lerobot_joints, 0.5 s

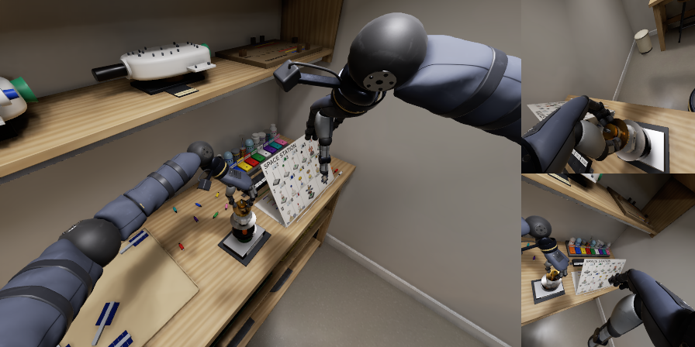R joints 105 42 -76 117 -104 97 -108, 493 -130 527, 0 0 -100, 100 0 0, 96, tips 15 -12 123, 21 106 124, 4 106 125, -13 107 122, -28 104 102. L joints 63 17 -59 58 86 -73 -58, 618 43 232, -1 1 -100, -5 100 1, 30, tips 19 -24 125, 22 -70 126, 6 -67 125, -10 -43 56, -22 -42 51. Torso joints 876. Base. Head -2 41. Camera 136 -4 776, 76 -3 -65, -3 -100 0
{"right_j1.pos": 105.5, "right_j2.pos": 42.2, "right_j3.pos": -75.7, "right_j4.pos": 117.3, "right_j5.pos": -104.3, "right_j6.pos": 96.7, "right_j7.pos": -107.7, "right_grip.pos": 100, "right_thumb_x.pos": 14.9, "right_thumb_y.pos": -12.0, "right_thumb_z.pos": 123.1, "right_index_x.pos": 21.1, "right_index_y.pos": 105.7, "right_index_z.pos": 124.2, "right_middle_x.pos": 3.9, "right_middle_y.pos": 106.3, "right_middle_z.pos": 125.3, "right_ring_x.pos": -12.5, "right_ring_y.pos": 106.7, "right_ring_z.pos": 121.6, "right_little_x.pos": -28.1, "right_little_y.pos": 104.4, "right_little_z.pos": 102.2, "left_j1.pos": 62.7, "left_j2.pos": 16.5, "left_j3.pos": -58.5, "left_j4.pos": 58.1, "left_j5.pos": 86.4, "left_j6.pos": -73.2, "left_j7.pos": -57.5, "left_grip.pos": 31, "left_thumb_x.pos": 19.2, "left_thumb_y.pos": -23.7, "left_thumb_z.pos": 124.5, "left_index_x.pos": 22.4, "left_index_y.pos": -70.3, "left_index_z.pos": 125.6, "left_middle_x.pos": 6.2, "left_middle_y.pos": -67.2, "left_middle_z.pos": 124.9, "left_ring_x.pos": -10.3, "left_ring_y.pos": -42.8, "left_ring_z.pos": 56.0, "left_little_x.pos": -22.0, "left_little_y.pos": -42.0, "left_little_z.pos": 51.1, "t1.pos": 876.1, "forward.pos": 0.0, "left.pos": 0.0, "turn_left.pos": 0.0, "pan.pos": -2.0, "tilt.pos": 40.7}

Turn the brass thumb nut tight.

{"right_j1.pos": 105.7, "right_j2.pos": 42.1, "right_j3.pos": -75.6, "right_j4.pos": 117.2, "right_j5.pos": -104.2, "right_j6.pos": 96.8, "right_j7.pos": -107.7, "right_grip.pos": 100, "right_thumb_x.pos": 14.9, "right_thumb_y.pos": -12.0, "right_thumb_z.pos": 123.1, "right_index_x.pos": 21.1, "right_index_y.pos": 105.6, "right_index_z.pos": 124.3, "right_middle_x.pos": 3.9, "right_middle_y.pos": 106.3, "right_middle_z.pos": 125.3, "right_ring_x.pos": -12.6, "right_ring_y.pos": 106.7, "right_ring_z.pos": 121.6, "right_little_x.pos": -28.2, "right_little_y.pos": 104.3, "right_little_z.pos": 102.2, "left_j1.pos": 56.6, "left_j2.pos": 23.3, "left_j3.pos": -58.1, "left_j4.pos": 77.7, "left_j5.pos": 65.0, "left_j6.pos": -62.2, "left_j7.pos": -12.8, "left_grip.pos": 24, "left_thumb_x.pos": 15.2, "left_thumb_y.pos": -28.7, "left_thumb_z.pos": 124.5, "left_index_x.pos": 23.4, "left_index_y.pos": -64.2, "left_index_z.pos": 125.7, "left_middle_x.pos": 6.4, "left_middle_y.pos": -68.2, "left_middle_z.pos": 125.5, "left_ring_x.pos": -10.3, "left_ring_y.pos": -39.8, "left_ring_z.pos": 66.0, "left_little_x.pos": -21.1, "left_little_y.pos": -39.0, "left_little_z.pos": 59.1, "t1.pos": 874.8, "forward.pos": -0.2, "left.pos": 0.0, "turn_left.pos": 0.0, "pan.pos": -2.0, "tilt.pos": 40.7}
